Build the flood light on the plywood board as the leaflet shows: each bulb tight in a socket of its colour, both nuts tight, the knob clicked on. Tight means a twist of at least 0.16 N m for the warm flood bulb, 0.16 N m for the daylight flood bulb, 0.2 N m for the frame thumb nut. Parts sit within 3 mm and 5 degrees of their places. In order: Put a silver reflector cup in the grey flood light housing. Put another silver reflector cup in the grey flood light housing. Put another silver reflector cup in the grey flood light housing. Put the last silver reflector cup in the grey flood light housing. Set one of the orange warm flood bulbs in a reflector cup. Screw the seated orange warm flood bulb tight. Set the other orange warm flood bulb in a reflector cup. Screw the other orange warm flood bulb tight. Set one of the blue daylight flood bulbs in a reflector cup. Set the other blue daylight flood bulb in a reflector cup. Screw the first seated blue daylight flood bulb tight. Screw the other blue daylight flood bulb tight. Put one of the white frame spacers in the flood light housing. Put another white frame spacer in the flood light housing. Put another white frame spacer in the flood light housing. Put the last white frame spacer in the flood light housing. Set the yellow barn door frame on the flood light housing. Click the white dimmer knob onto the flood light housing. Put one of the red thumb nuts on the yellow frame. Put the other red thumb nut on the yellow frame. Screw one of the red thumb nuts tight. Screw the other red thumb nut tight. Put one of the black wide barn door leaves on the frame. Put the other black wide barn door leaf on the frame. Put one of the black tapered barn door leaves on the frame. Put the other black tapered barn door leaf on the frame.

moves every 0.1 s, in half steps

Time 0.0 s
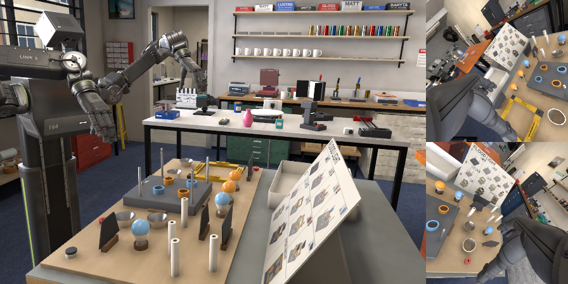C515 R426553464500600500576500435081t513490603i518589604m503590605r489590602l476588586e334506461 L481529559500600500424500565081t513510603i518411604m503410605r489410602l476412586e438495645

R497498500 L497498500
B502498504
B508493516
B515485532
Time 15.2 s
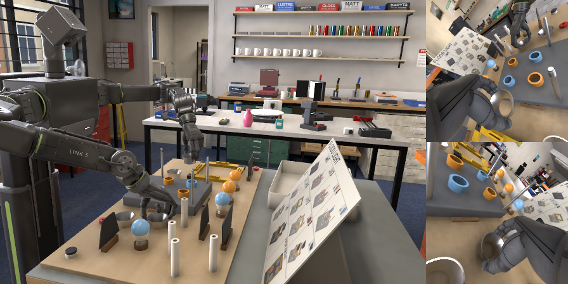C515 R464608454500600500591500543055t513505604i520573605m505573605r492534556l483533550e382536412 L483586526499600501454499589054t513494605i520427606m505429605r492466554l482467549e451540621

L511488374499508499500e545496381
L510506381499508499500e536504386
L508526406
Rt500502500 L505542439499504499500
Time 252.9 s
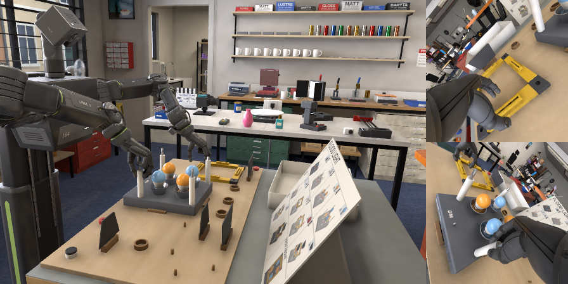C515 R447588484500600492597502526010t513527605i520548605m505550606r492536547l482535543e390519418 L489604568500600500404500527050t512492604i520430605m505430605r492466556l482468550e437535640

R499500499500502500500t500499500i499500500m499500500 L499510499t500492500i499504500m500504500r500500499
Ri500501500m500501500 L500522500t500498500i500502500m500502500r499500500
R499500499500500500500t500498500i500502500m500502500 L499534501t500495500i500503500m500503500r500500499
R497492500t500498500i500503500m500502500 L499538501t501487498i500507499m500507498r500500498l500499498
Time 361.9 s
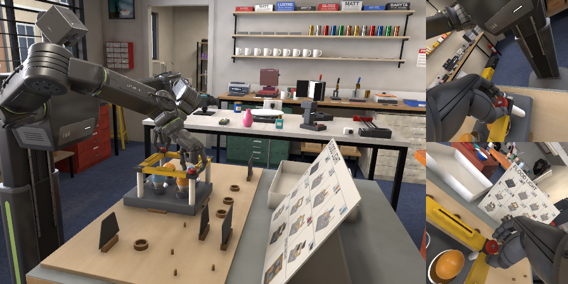C515 R487578471500600500594500465034t512516605i520562606m505562605r492533555l482533550e407509436 L459579524500600500584500554015t515474604i520444605m504448604r491464547l481464542e456529604

hold
Lt499468484
hold
hold
R496498504
hold
Lt498468484m501511495
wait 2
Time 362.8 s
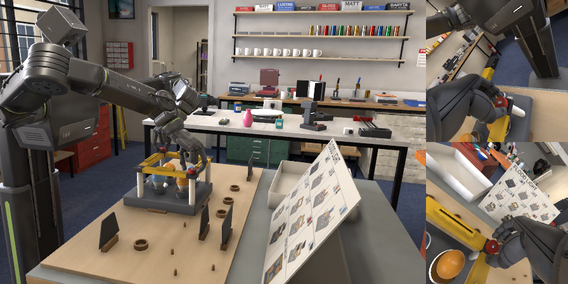C515 R487578472500600500594500465034t512516605i520562606m505562605r492533555l482533550e407509436 L459579524500600500584500554015t514474604i520444605m504448604r491464547l481464542e456529604

R497500500t501506500i500494500m500495500 L493500504500500500500t498481493i499511496m500506497
R497504500500502500500t501512500i500488500m500489500 L493498504500492500500t501498500i500501500m500501500e499494501
R496504502500504500500t501506499i499496499m500498499 L493492504500460500500t501501500i500499500m499499500e490484529
Rt501518495i499491497m500492497r500501498l500500499 L496488504501422499500t501501500i500498500m500498500e478470556
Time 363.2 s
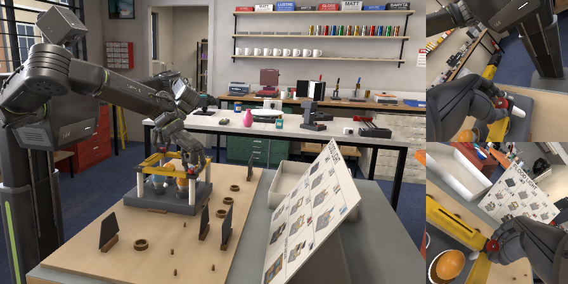C515 R487579472500600500593500464021t513523605i521556606m505555605r492533555l482533550e408509436 L458579524500600499581501559019t514477605i520444605m504447605r491464547l481464542e456528606

R497500503500504500500t503529487i497486494m499488494r500500497l501500498 L496490504501392499500t501500499i500497500e470462568
R497498503500504500500t504535483i497481493m499483493 L496496504500384500500t501501499i500497500m500498499e465454563
R499498501500506500500t505533483i497481493r500500498l501500498 L496500502499414501500t501507499i500493500m500493499r500500501l500501501
R497498500500508500500i498480493r500500498l501500498 Lt499507500i500496500m501492500r500502505l501502504
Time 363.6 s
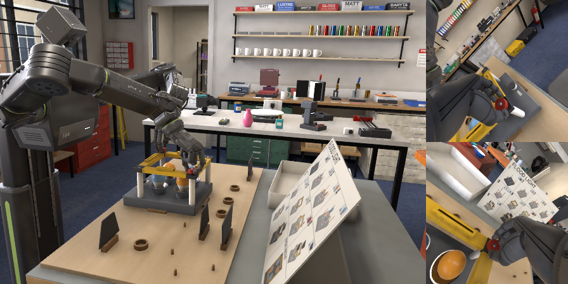C515 R487579472500600500592500461017t512526604i519556605m504555604r492534553l483533548e408509437 L458578525501600501535499594025t514479604i520440605m504443604r491464547l481465542e451521616

R500498500500528500500t504526489i499483495m501487495r500500498 Lt499505501i500498500r500501503l501503504
R500498500500550500500t504523491i499485496m501489496r500500498l500500498 Lm501498501r500502505l501501505
R499498501500566500500t504525489i497485494m501489495r500500498l500500498 Lt499500500r500501504
R499498501499574499500t506529487i497484494m499487494r500500498 Lt499499500l500500503
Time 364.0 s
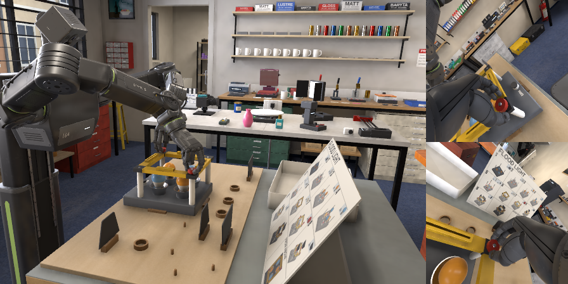C515 R487579472500600500581501442017t509526604i521554605m505555605r492533550l482533545e411509441 L458578524500600500527500596034t513484605i520438605m505437605r491466553l482467548e450520617

R499500501499576499500t508532484i496483493m499485493r500500498l500500498e539490564
R497500500499576499500t511533483i497483493m499484492r500501498e538474582 Lr500500502
R496498499500576500500l500501499e536474588 Lr500500501l500500501
R496498499500572500500t513533483m499483492
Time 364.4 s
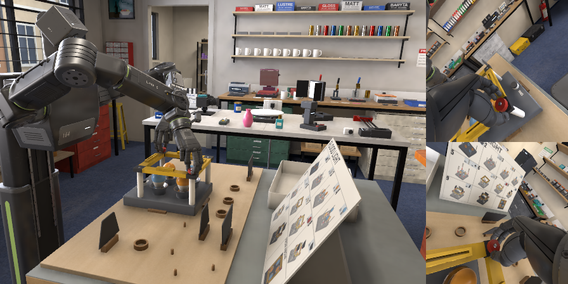C515 R487579472500600500545500410015t506527603i522553605m506555604r492534548l482533544e417506453 L458578525500600500527500596033t513483604i520438605m505437605r491466555l482467550e450520617

R496498499499556501500
R496498499499536501500t514532483r499501499l500501499
R496498499
Rt516533483
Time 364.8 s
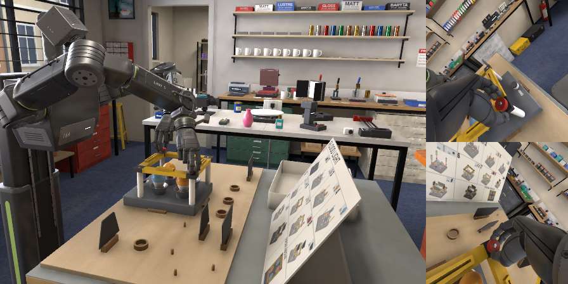C515 R487579472499600500526500403015t506527603i522553605m504555604r491535547l482535543e420506459 L458578525500600500527500596033t513483604i520438605m505437605r491466555l482467550e450520617

hold
Ri495482493r500501500
hold
Rt515532483m501486492
hold
Rt516531484m501486493 L499498499
hold
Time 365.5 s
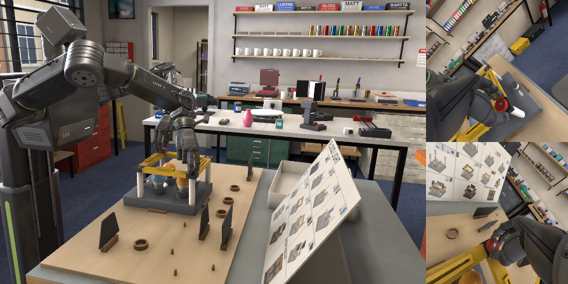C515 R487579472499600500525500403015t509527604i521555605m504553604r491536547l482535543e420506459 L458578524500600500527500596033t513483604i520438605m505437605r491466555l482467550e450520617

L500498497
hold
Rt516530484m501487493
hold
hold
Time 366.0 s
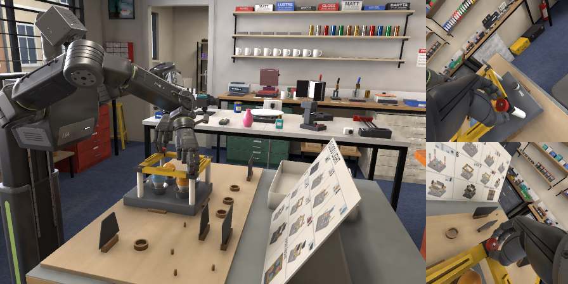C515 R486579472499600500525500403015t511527604i522555605m505553604r491536547l482535543e420506459 L458578524500600500527500596033t513483604i520438605m505437605r491466555l482467550e450520616

hold
Rt508516495i497490497m499493497 L499504501t500495500i500505500m500506500
R503496500500492497500t499500500i500499500m499500500 L499506501500502500500t500489500i500511500m500511500
R503490500500460497500t500499500i500501500m500501500e481482479 L497506500t500495499i500502499m500502499
R501484499500422500500t501499500i500502500m501502500e462472453 L499502499500504500500t501483495i499508498m500507497r500500498l501500498
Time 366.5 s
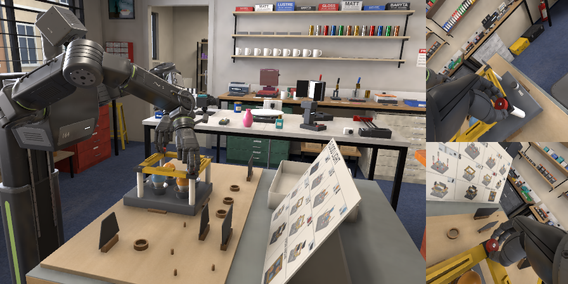C515 R487579472500600500531500405019t508524604i522556606m504555605r491536547l482535543e419506458 L458579524500600500528500596021t513477605i520444606m505444606r491466555l482467550e450520616

R499490501500392500500t502499500i500503500m501502500e451488421 L497500500500504500500t503472488i498513495m500512494
R496496502500386500500t502499500i500503500m500502500e450518398 L496500499500504500500t504465483i498518494m500517493r500500497
R494502500501414499500t502492500i500506500m500508500r500500501l500500502 L497498497500504500500t504467484l501500498
R496500499501452499500t502493500i499504500m500509500r500498505l500499502 L497498497500508500500i497518494m499516493r500500498
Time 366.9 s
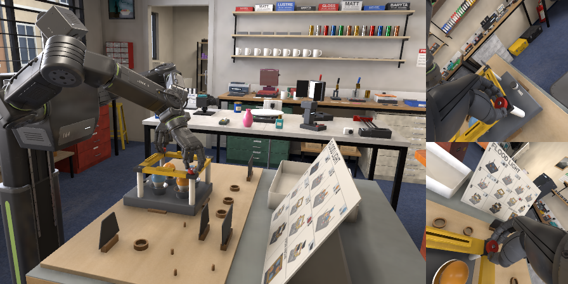C515 R487578472499600499579500438025t511521604i522559605m505558605r491536547l482535543e412505444 L459579524500600500530500595017t514475604i521446604m506446604r491466553l482467548e451521616

Rm500507500r500499504l501498505 L496498499500528500500r500500498l501500498
Rm500501500l500499503 L496500499500550500500t503466483i497516494r500500498l500500498
Rt501500500i499500500m500497500r500500502 L497500500500566500500r500500498e521530462
Rl500500501 L496500499500572500500
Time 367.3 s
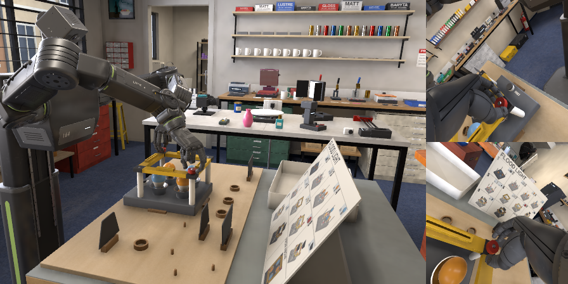C515 R487578472500600500583500445035t512516604i520562605m505564605r491535552l482533547e410506442 L459579524500600500550500586016t516474604i521446605m503446604r492466551l482467545e453525613

Rr500500502 L496500499500576500500t500468483i497517493r500499498l500499498
Rl501500501 L496498499500574500500
Rr500500502l501500501 L496498499500556500500t496468484r500499498
Rl500500501 L494498500500536500500e509502467
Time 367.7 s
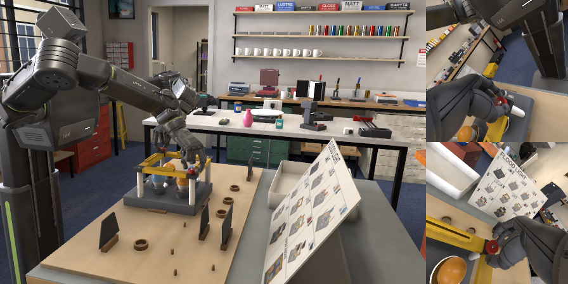C515 R487578472500600500583500445033t513516604i520562605m505562605r491535554l482533548e410506442 L459579524500600500580500560013t522473603i521445605m503449604r492466549l482466544e456528606

Rl500500501 Lt491470485i497518493r500499499l500499499
R496498502r500500501l500500502
L494498500500504500500t489470484
Rr500499501
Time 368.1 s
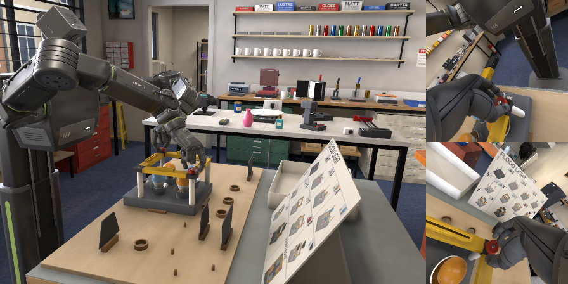C515 R487578472500600500583500445033t513516604i520562605m505562605r491534555l482533550e410506442 L459579524500600500584500554013t522473603i520445605m503449604r492465548l482465543e456528604

hold
Lt488469484r500499499
Lt487469484
hold
R497500497 L494498500
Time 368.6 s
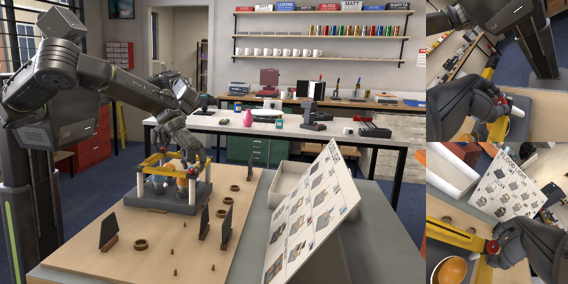C515 R487578472500600500583500445033t513516604i520562605m505562605r491533556l482533550e410506442 L459579524500600500584500554014t520473603i520445605m503448604r492464547l482465543e456528604

hold
hold
hold
hold
R496502499500502500500t500505500i500494500m500495500 Lt493483494i499509498m501507497
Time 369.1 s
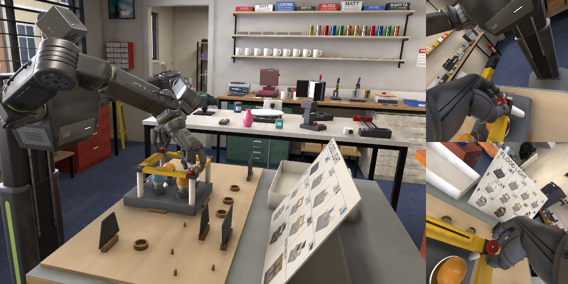C515 R487578472500600500583500444033t513516604i520562605m505562605r491533556l482533550e410506442 L458579524500600500584500554014t520473604i520445605m503448604r492464547l482465543e456528604

R496504499t500510500i500488500m500490500 L496496499500500500500t501500500i500501500m500501500
R497504500500504500500t500507500i500493500m500494500 L496486499t500501500i500499500m500499500
R497502500500504500500t501509498i499496499m500496499r500500499l500500499 L499472501500498500500t499501500i500498500m500498500
R497500500500504500500t502520493i498491496m500493496r500500498l500500498 L512450505500490500500t498501500i500497500m500498500
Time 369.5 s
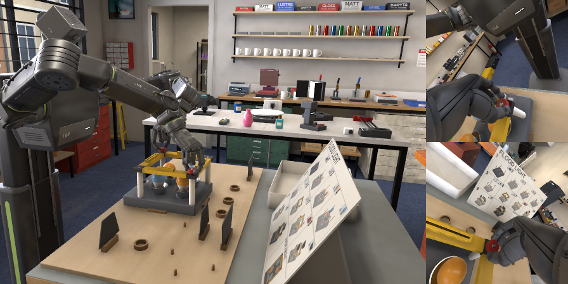C515 R487579472500600500582500443020t513523604i520556606m505555605r492533555l482533550e411507442 L458576524500600500584500555018t520476604i521444605m503447604r492464547l482465543e456527604

R497500500500504500500t504532485i498484493m499486493r500500497l501500498 L529438510500478500500t499501500i500497500m500497500
R497500500500504500500t504532484i498482493m499485493l501500498 L556456516500458500500t497508500i500493500m500493500r500501503l500500502
R497500500500508500500t504533484i497481493m500484493r500500498l501501498 L579482524500438500500t495508500i500495500m501493501l500501503e487490537
R499498499500528500500r500500498 L594506528500424500500t495506500i499497500m502494501r500502506l500502505e487496540
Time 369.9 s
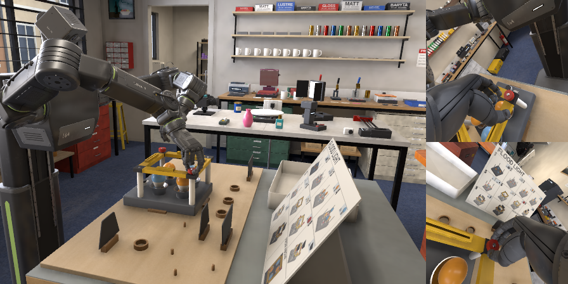C515 R487579472500600500580500440017t513525604i521555605m505555604r492533552l482534547e411507442 L468570527499600500567501574031t516482604i521437605m503440605r492465549l482466545e455525608

R499498499500548500500t503530486i497483494m500485494r500500498l500500498 L602516532501418499500t496503500
R499500501500566500500t503527489i497484495m499487495r500500498l500500498 L602520532500416497500r500500503l500500503
R497500500500572500500t504524491i497487496m499489496r500500498e536494567 L602520532500416497500t498501500m501499500r500500502l500500501
R496500499500576500500t507527488i497486495m499486494r500500498l500500498 L602520532500416497500r500500502l501500501
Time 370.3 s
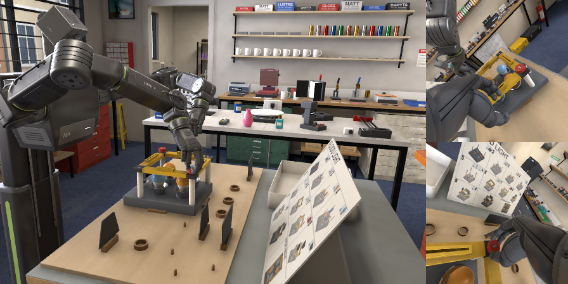C515 R487579472500600500554500416016t507526603i521554605m505555605r492533550l482534545e415507449 L485574533499600500525500597034t513484604i520437605m505438605r492466554l482467548e452525615

R494500497499572499500t510530486i497484494m499484493r500501498e535500568 L601518529500416497500l501501502e493492513
R496498499499556499500t512533483i497482492m499484492l500501498 L603520530500416497500l500500501e496488504
R499498499500534500500t512529486i496484493m500487493e518502536 L603520530500416497500r500500501l500500501e498484496
R499498499500516500500t514532484i496483493m500485493r500501499 L603520530500416497500e501484487
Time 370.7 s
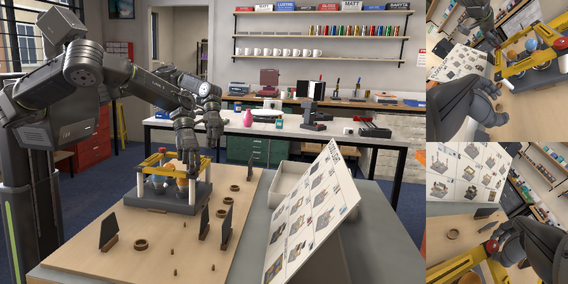C515 R487579472500600500526500404014t505527603i521553605m504553604r492534548l482535543e419506458 L503577538499600500478500598034t513484604i520437605m505437605r492466555l482467550e451523616

Rt515532484l500501499 L601518529500416497500e505482477
Rt516532484r500501499 L603518530500416497500
Ri495483493 L603520530500416497500
Rt516530485m500486493r500501499 L603520530500416497500e517502453
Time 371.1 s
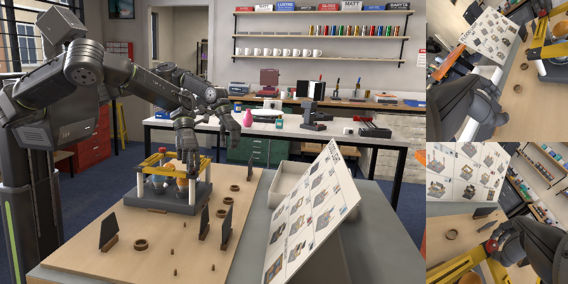C515 R487579472500600500525500403013t506527603i522553605m504553604r492535547l482535543e420506459 L520580544499600500435500576034t513484604i520437605m505437605r492466555l482467550e452520612

Rt516529486m500487494 L604518529500416497500e521514445
Rt517528486i495484493m500488494 L603520530501416499500e523526437
L597520528503420497500e524530427
Rt518528486 L573528521503438497500
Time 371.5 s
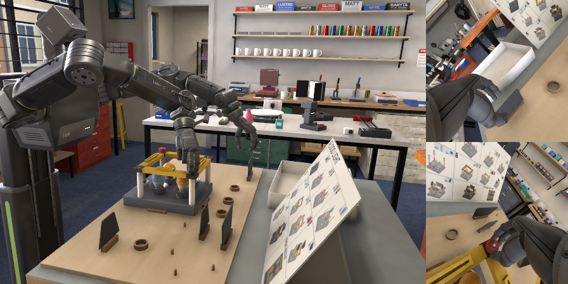C515 R487579472500600500525500403014t507527603i520554605m504553604r492536547l482535542e420506459 L535583548498600499410499544034t513484604i520437605m505437605r492466555l482467550e456523603

Rt518529485i497482493 L546532513501460496500
Rt518531483i498481492m500487493 L521528506e511530477
Rt518532482 L507518501e507524490
R500498500i497480492m501488494 Le504516496
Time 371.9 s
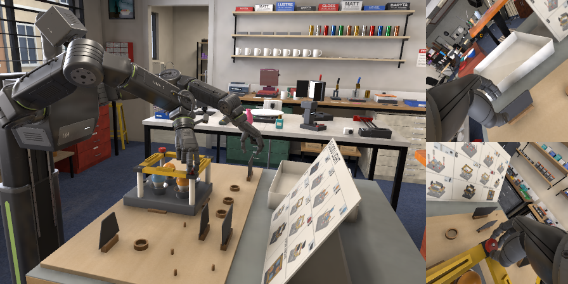C515 R486579472500600500525500403012t509527603i523554605m503549602r492536547l482535542e420506459 L541588550500600500404500527034t513484604i520437605m505437605r492466555l482467550e458528598

Rt517531483i495479491m501492496
L500502500
Rt516529484m500494497 L500502500
Rt516527486i488479490m500497499
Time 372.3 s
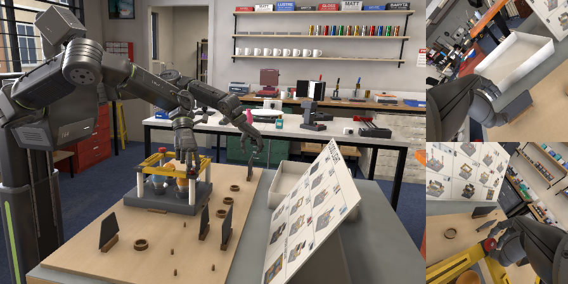C515 R486579471500600500525500403010t511527603i528552604m504547602r492536547l482535542e420506459 L541588550500600500404500527034t513484604i520437605m505437605r492466555l482467550e458528598

Rt515524489i489482492m501500500
Rt514522490i489484493m501501501
Rt513521491i491484494
Ri492484494 L501502501
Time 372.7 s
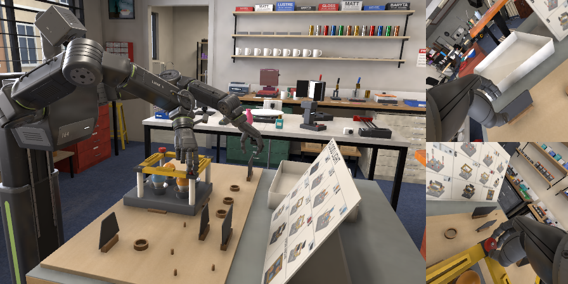C515 R486579471500600500525500403013t511526603i521556605m505548602r492536547l482535542e420506459 L541588550500600500404500527034t513484604i520437605m505437605r492466555l482467550e458528598

Rt514524489i495480492m500499500
Rt514527487m500498499
Rt514528486m500497499
Rt514530484i499480492m500496498
Rt514531483i499479491
hold
Rt508517494i500489497m500498499 L496492499500502500500
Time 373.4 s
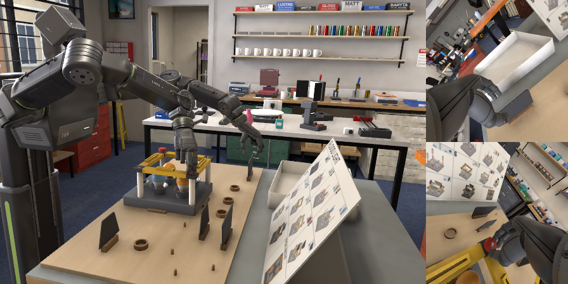C515 R486579471500600500525500403012t511527603i518555605m505547602r492536547l482535542e420506459 L541588550500600500404500527034t513484604i520437605m505437605r492466555l482467550e458529598

R507498501500498500500t500499500i500500501m500500501 L487476496500508500500
Rt500499500i500501500m500501500 L461466489500522500500
R507498501500496500500t501498500i499502500m500502500 L427466479500540500500
R504498504501494499500t502499500i500502499m500503500 L397470473500556500500
